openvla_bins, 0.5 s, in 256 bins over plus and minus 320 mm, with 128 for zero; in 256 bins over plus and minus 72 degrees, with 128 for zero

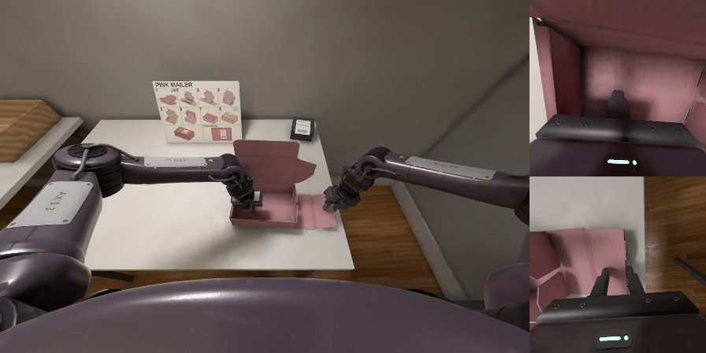R 263 126 711, -13 57 81, 99 12 8, 31. L -51 127 739, 14 46 88, 99 -3 -14, 0. Base. Head 0 54. Camera 690, 0 -58 -81

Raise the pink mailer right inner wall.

129 133 134 128 128 128 70 128 128 128 128 128 128 0 128 128 128 128 128
